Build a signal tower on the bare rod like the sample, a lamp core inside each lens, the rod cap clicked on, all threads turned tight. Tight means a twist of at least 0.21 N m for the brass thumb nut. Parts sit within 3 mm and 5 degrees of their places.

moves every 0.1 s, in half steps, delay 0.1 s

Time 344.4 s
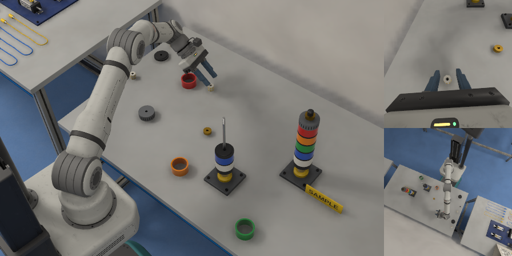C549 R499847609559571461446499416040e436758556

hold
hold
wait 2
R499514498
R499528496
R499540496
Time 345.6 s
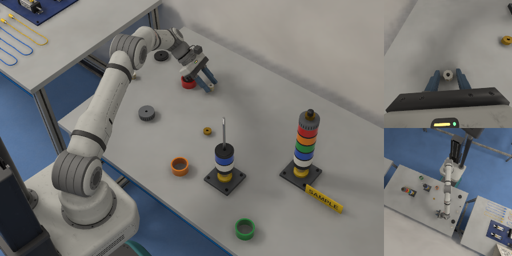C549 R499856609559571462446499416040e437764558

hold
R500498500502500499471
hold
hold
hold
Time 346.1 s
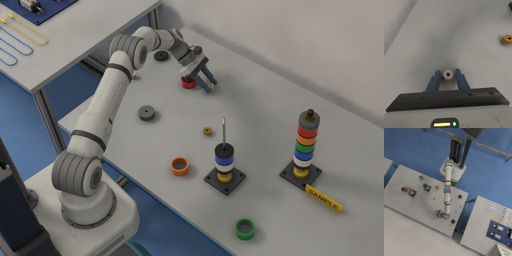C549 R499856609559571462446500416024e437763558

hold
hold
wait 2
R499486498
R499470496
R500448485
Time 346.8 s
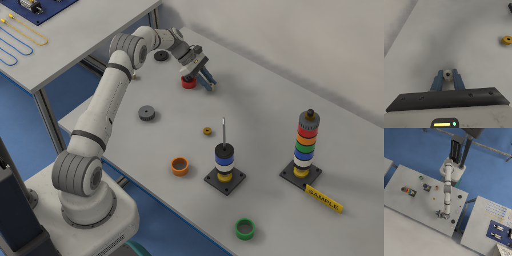C549 R499853609560571462446500416023e437761557

R503432470
R506420448
R506418427
R507420416
R507424412
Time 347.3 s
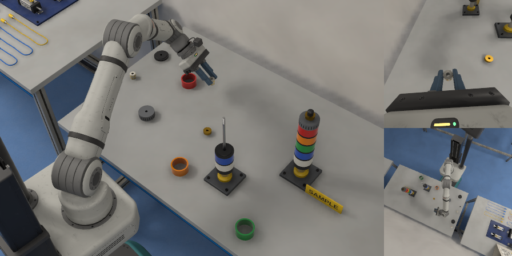C549 R500832592560571463447501415023e436738546

R509426411
R509426411
R509424409
R509424409
R509424411
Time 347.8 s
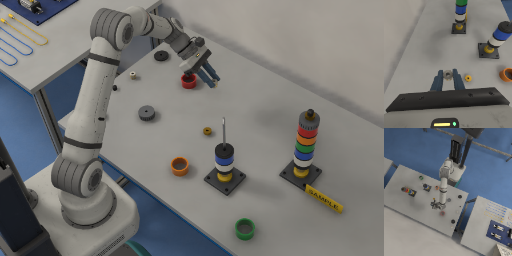C549 R503814571560571463446501416023e434716526

R508426413
R507426412
R509426409
R509428409
R510432406
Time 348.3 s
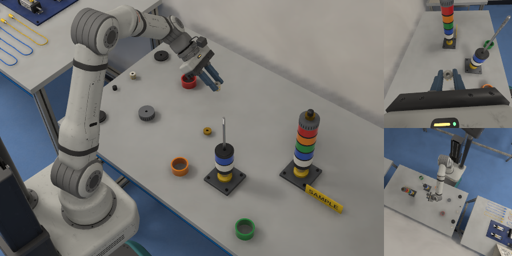C549 R505795547560571463446501416023e428701504

R509434405
R509438403
R508444401
R507452399
R507466405
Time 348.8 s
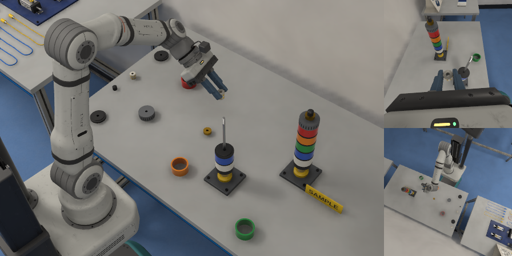C549 R507780522560571463446501416023e417693482

R507480416
R505494436
R502502453498500501500
R502506472
R502504487
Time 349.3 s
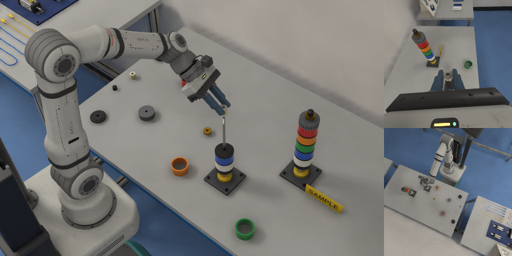C549 R508778506560571462447500415022e412692474

R500502494
hold
hold
hold
R501506502
R500510500
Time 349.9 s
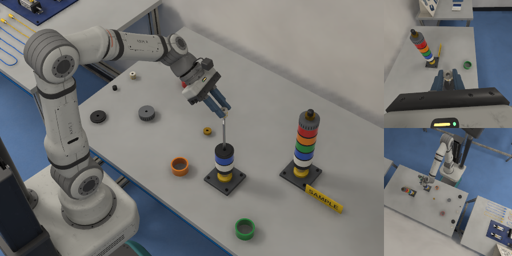C549 R508778505560571462446500416022e412692474

R500514500
R500514500
R500520500
R500528500
R500542500
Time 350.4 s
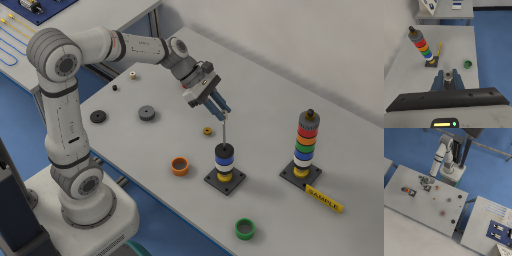C549 R508783505560571462446500416022e414692476

R500552500
R500570500
R500584500
R500592500
R498588501
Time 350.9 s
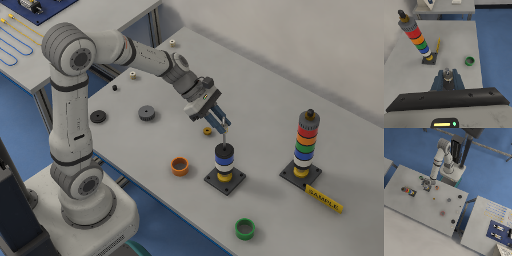C549 R508800505560571462446500416022e424695484

R498574501
R500556500
R500538500
R500524500
R500512500
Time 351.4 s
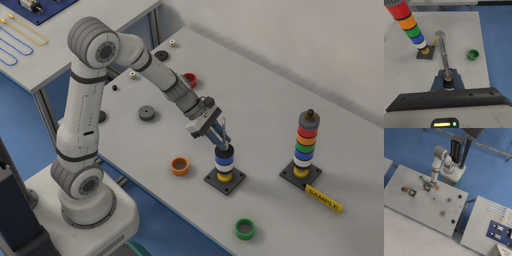C549 R508816505560571462446500416022e433699492

R500506500
hold
R500502500
hold
hold
R500500500
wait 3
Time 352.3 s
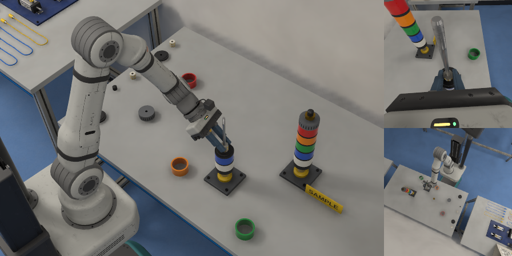C549 R508817505560570462446500416022e433699493

R500500500500500500516
hold
hold
hold
hold
hold
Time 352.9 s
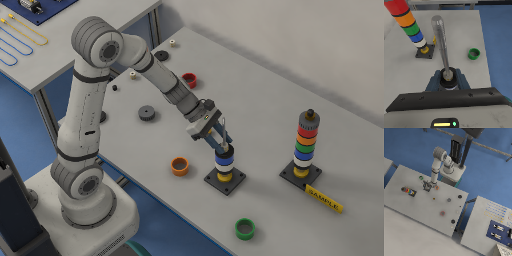C549 R508817505560570462446500416038e433699493

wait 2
R489496506
R477494514
R459488522
R446482522501504502537
R441480487504514505500
R448486443507524508500
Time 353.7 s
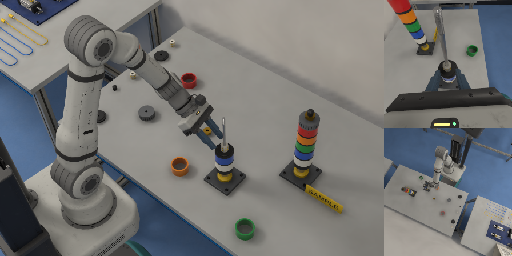C549 R499814509559571461445500417042e426697491

R472500412507526510500
R496514403505524509500
R518528406504518507500
R533538412503514503500
R541546419
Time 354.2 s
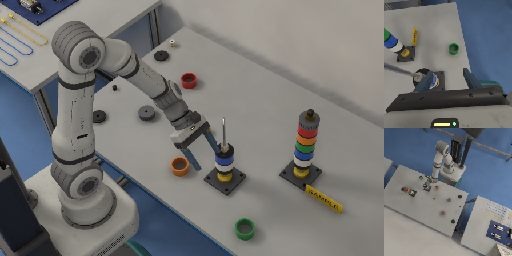C549 R496817487545577455430500429075e428695483

R550550427498504501500
R554554432497502499500
R555558436497498497500
R554562441496496495500
R556564444494494494500
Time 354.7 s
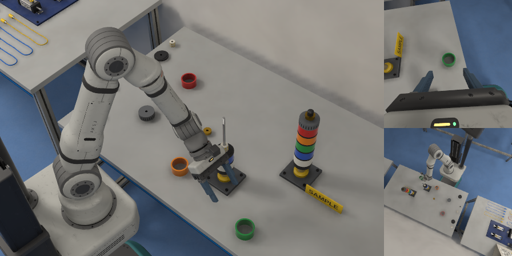C549 R511833466545576453428500431075e448703482

R551560450494494494500
R542554459496492495500
R530540469496494495500
R522528478496494495500
R513518487
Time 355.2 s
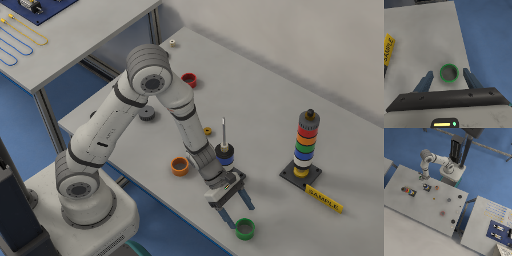C549 R520845456550572452431500427075e466713479

R506510492499498498500
hold
hold
hold
R501512497
R503526495
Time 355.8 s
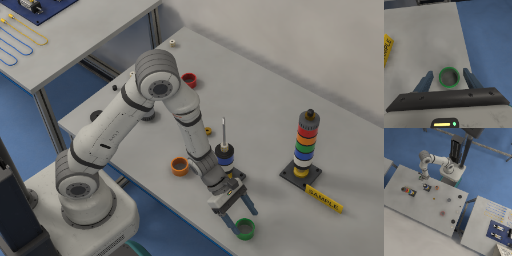C549 R521847455552571452432500426075e468715479

R503538495
R501538496
R499528498
R500516500
hold
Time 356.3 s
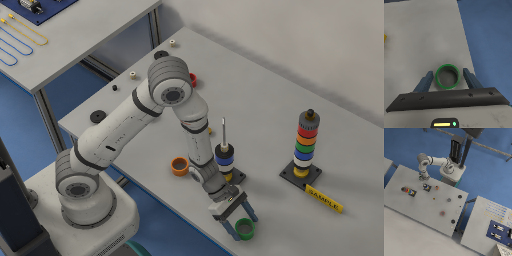C549 R522855454552571452432500426075e475722479

hold
R500500500500500500471
hold
hold
hold
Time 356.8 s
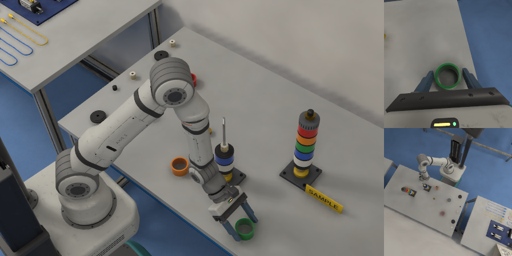C549 R522855454552571452432500426062e475722479

hold
hold
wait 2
R500486500
R500470500
R497448505
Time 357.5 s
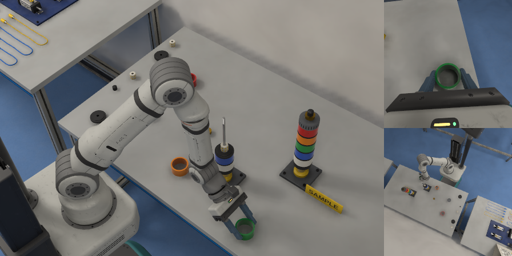C549 R522854454552571452432500426058e473719479

R495430510
R492412520
R489402525
R489398531500498500500
R488398535
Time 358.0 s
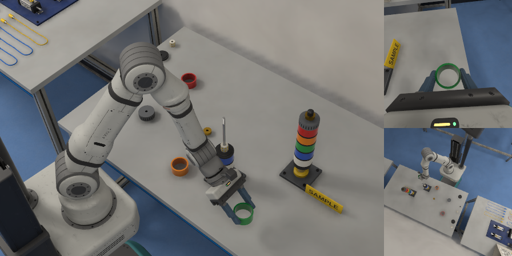C549 R520833459552571452432500426058e451704478

R489398537
R489400537497498499500
R489400537
R489400539500498500500
R489402544500498500500
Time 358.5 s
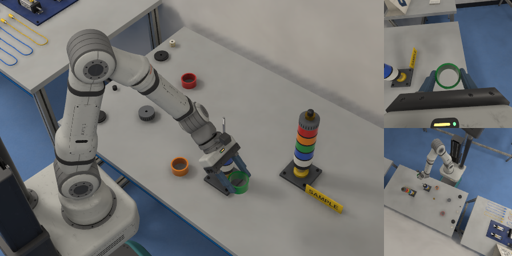C549 R517806469553570453434500425058e425694475

R488404548500496500500
R488408554500496500500
R488414561500494500500
R486426574500492500500
R483440583500490500500
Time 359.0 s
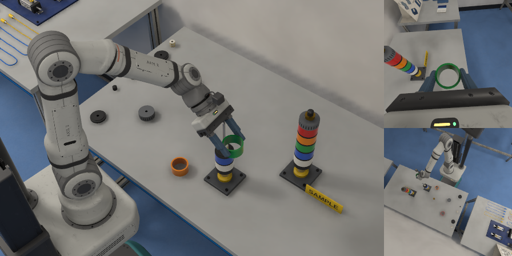C549 R513782483555571456437500422058e410692471

R483466583500488500500
R487490578500488500500
R490506562500490500500
R493512542500492500500
R495510523
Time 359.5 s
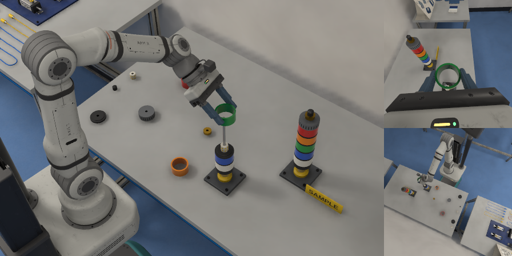C549 R509777503559571461445500417058e411692473

R498506513
R500504506
hold
hold
hold
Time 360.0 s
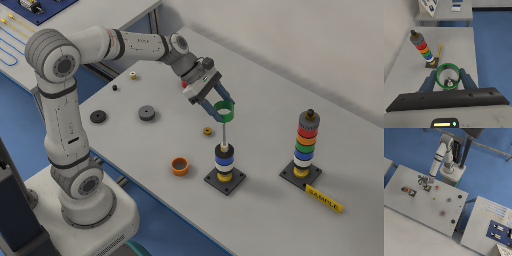C549 R509778505559571462446500416058e412692474

R500512500
R500528500
R500546500
R500558500500498500500
R500576500
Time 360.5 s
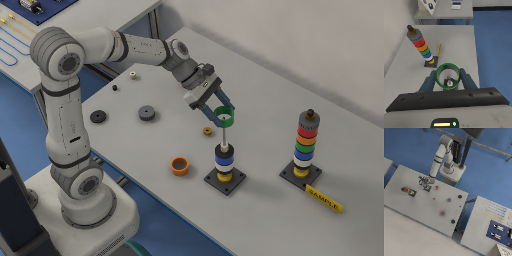C549 R509787505559571462446500416058e415693477

R500592500
R500602500
R498600501
R498582501
R498562501
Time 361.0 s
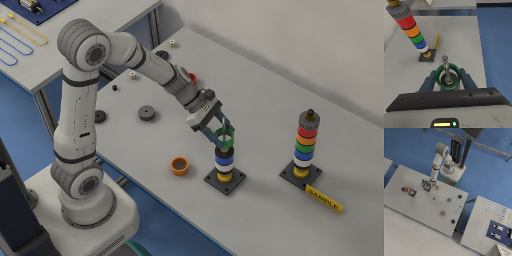C549 R509811505560570461446500416058e429697489

R499542498
R499526498
R500514500
R500508500
hold
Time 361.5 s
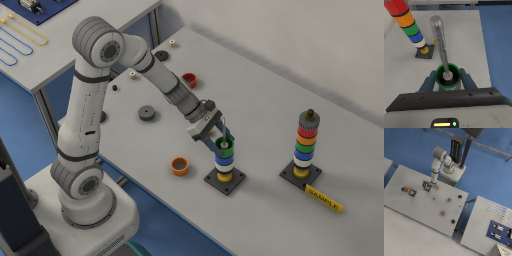C549 R509818505560570462446500416058e434699493

hold
R500500500
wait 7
R500500500500500500515
hold
hold
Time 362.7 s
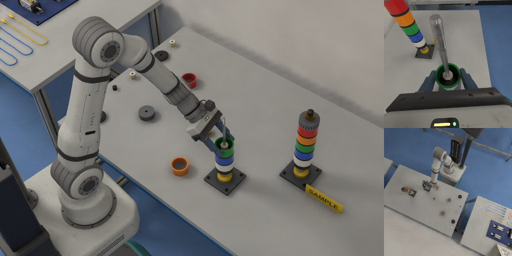C549 R509818505560570462446500416068e434699493

hold
hold
hold
R490496507
R476494516
R456488527
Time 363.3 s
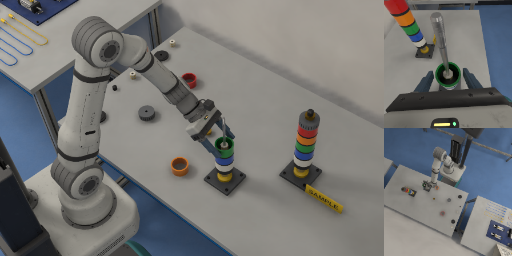C549 R507817506560570462446500416073e432699493

R442486535500500500503
R425492547
R415504555
R410514558
R410520558
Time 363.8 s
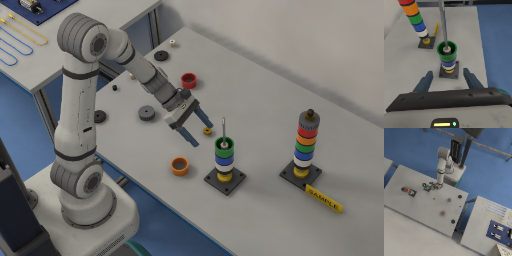C549 R487817519560570462446500416076e423698497

R409524557
R410528558501498502500
R410530558
R410530558
R410530558500498500500
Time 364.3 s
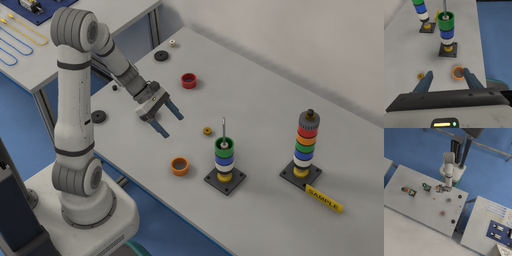C549 R463823534560570462447500415076e415702510

R410530558
R412530560501498502500
R412530560501498502500
R412532560501498502500
R410532558500498500500
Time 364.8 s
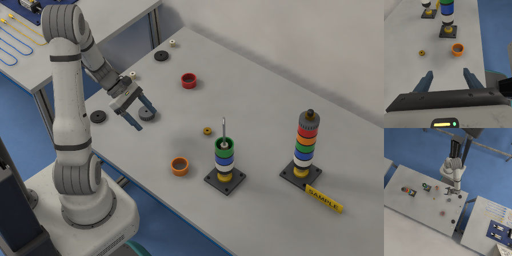C549 R439831550561570464449500414076e404709524

R410532560500496500500
R410530560
R410530560501498502500
R411530558503498501500
R411532558503496501500
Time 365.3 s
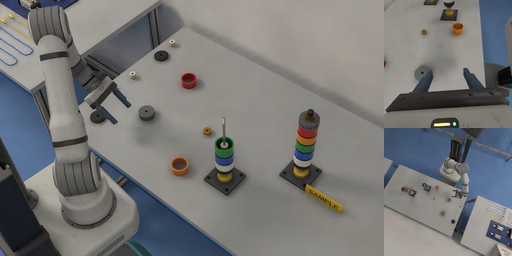C549 R416839565562570465451500413076e390719535

R411532558
R420528553500498500500
R434522544500498500500
R453516532
R469512522501498502500
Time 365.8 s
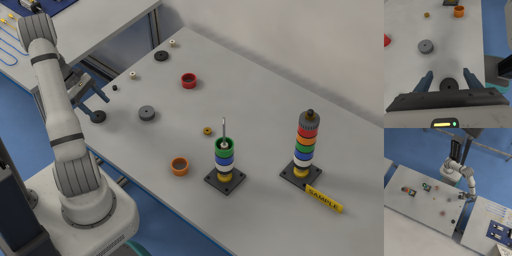C549 R397845577563570467453500412076e378730542

R483506514
R492502507
hold
R498500501
hold
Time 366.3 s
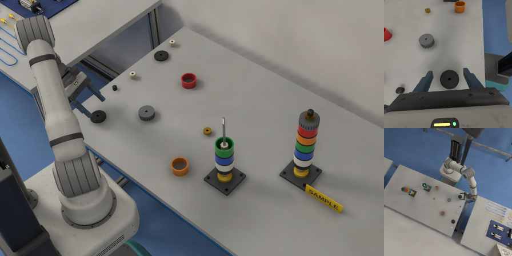C549 R394846579563571467454500411076e377732543

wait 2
R499516498
R499534498
R499546498
R500546500
R500532500
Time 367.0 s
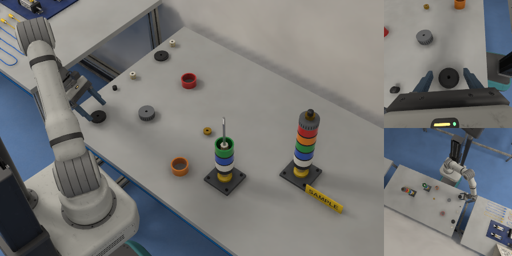C549 R394854579563571467454500411076e376737546

R500520500
hold
hold
hold
R500500500500500500471
hold
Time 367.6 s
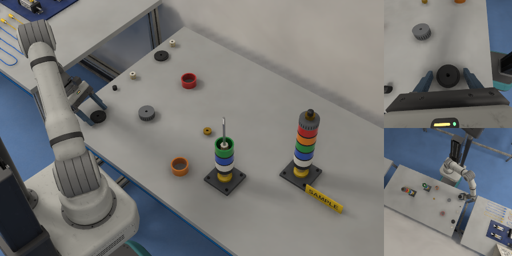C549 R394857579563571467454500411076e375739547

hold
hold
hold
hold
hold
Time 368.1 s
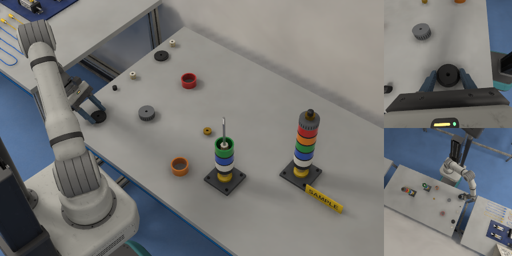C549 R394857579563571467454500411057e375739547

hold
R500486500
R502470499
R510450493
R524436484
R545426471
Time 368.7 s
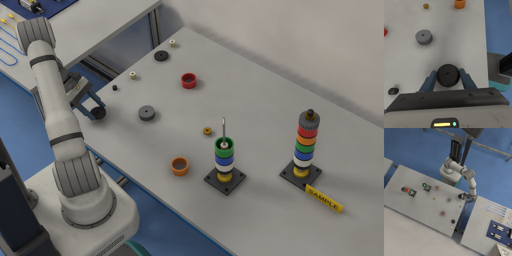C549 R398846577562571468454500411057e378732543

R561426461
R569430455
R573432451499502498500
R575434451
R576436450
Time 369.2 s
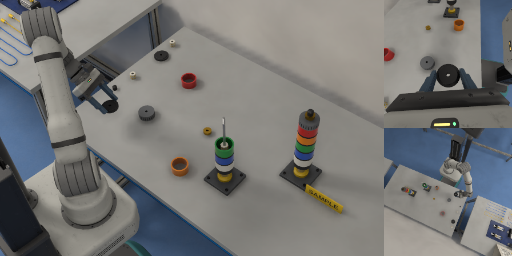C549 R414830566562571467453500412057e390714529

R576438450
R576438450498502501500
R576438450
R578438450499502498500
R576438450
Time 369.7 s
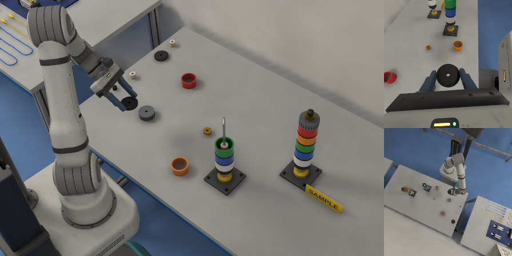C549 R435814553562571466452500412057e402702511

R577438452
R577440452
R576440450499502498500
R576440450
R578440450
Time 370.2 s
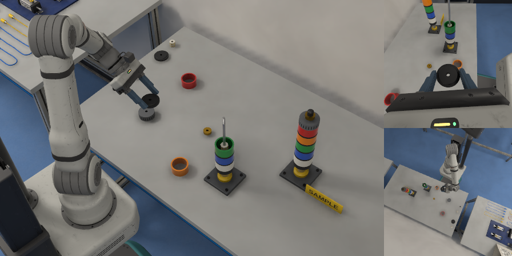C549 R455798540561571466451500413057e408694491

R580442449499502498500
R580446449
R582448448497502499500
R584450448
R586454447500502500500
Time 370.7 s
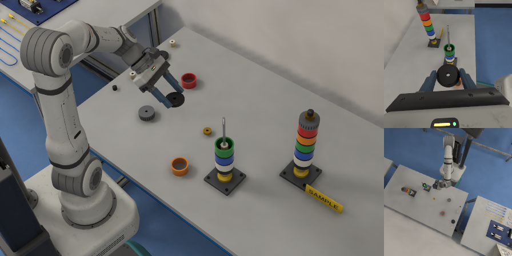C549 R476784526561571464450499413057e408692475

R586460447500504500500
R590470446499504498500
R590478446
R582490448499502498500
R572498456
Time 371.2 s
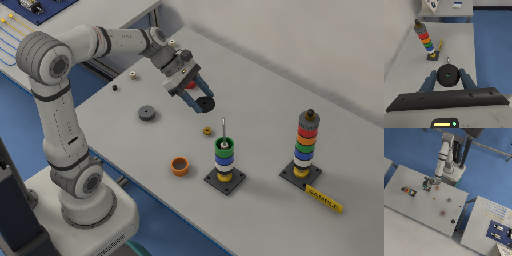C549 R498777511560571463448500415057e408692472

R555508468500502500500
R538510480500502500500
R522508489
R513506494
hold
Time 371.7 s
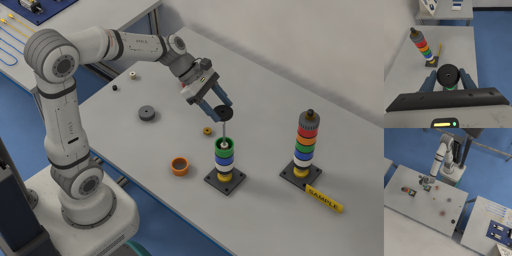C549 R508779506559571462447500416057e412692474

hold
hold
R500504500
R500510500
R500514500
R501516502
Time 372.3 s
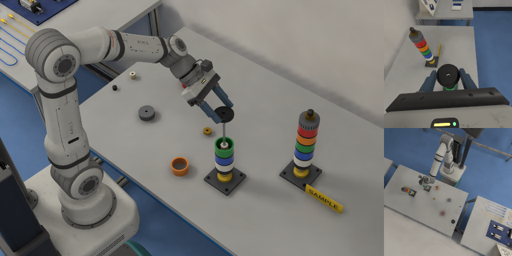C549 R508781505560571462446500416057e412692474

R500520500
R500528500
R500544500
R500560500
R500580500
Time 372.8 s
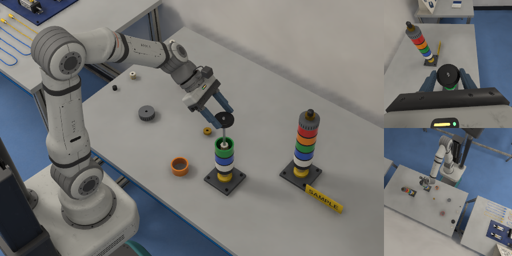C549 R508789506560571462446500416057e417693479

R498592501
R498584501
R498566501
R498544501
R500528500
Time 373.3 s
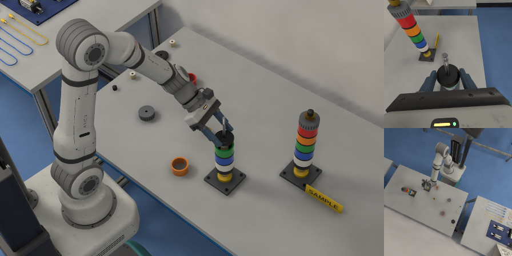C549 R508809505560570462446500416057e428697488

R500514500
R500508500
hold
hold
R500500500501500502517
